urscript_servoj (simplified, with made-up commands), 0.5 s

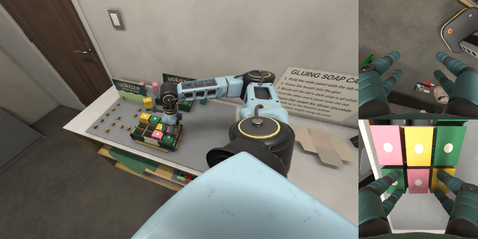R joints 63 75 -75 124 -102 85 -68, 383 -286 114, 0 0 -100, 45 -89 0, 60, tips 19 -38 131, 19 38 131, -19 38 131, -19 -38 131. L joints 96 85 -87 112 -86 98 -103, 403 391 239, 0 -1 -100, -65 -76 1, 58, tips 18 37 131, 19 -37 131, -19 -37 131, -19 37 131. Torso joints 719. Base. Head -46 50. Camera 106 -55 614, 44 -46 -77, -72 -70 0
right: servoj([1.0960, 1.3122, -1.3038, 2.1684, -1.7837, 1.4755, -1.1851])
right: rq_move(118)
right: set_thumb([0.019, -0.038, 0.131])
right: set_index([0.019, 0.038, 0.131])
right: set_middle([-0.019, 0.038, 0.131])
right: set_ring([-0.019, -0.038, 0.131])
left: servoj([1.6788, 1.4839, -1.5149, 1.9621, -1.4935, 1.7135, -1.7925])
left: rq_move(122)
left: set_thumb([0.018, 0.037, 0.131])
left: set_index([0.019, -0.037, 0.131])
left: set_middle([-0.019, -0.037, 0.131])
left: set_ring([-0.019, 0.037, 0.131])
set_torso([0.719])
set_base([0.000, 0.000, 0.0000])
set_head([-0.8017, 0.8741])

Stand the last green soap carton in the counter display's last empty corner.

right: servoj([1.1316, 1.4336, -1.2384, 2.1425, -1.6900, 1.4946, -1.1436])
right: rq_move(117)
right: set_index([0.019, 0.039, 0.131])
right: set_ring([-0.019, -0.039, 0.131])
left: servoj([1.6792, 1.4840, -1.5146, 1.9632, -1.4933, 1.7141, -1.7914])
left: rq_move(121)
left: set_index([0.019, -0.038, 0.131])
left: set_middle([-0.019, -0.038, 0.131])
set_base([0.000, 0.000, 0.0004])
set_head([-0.8000, 0.8741])
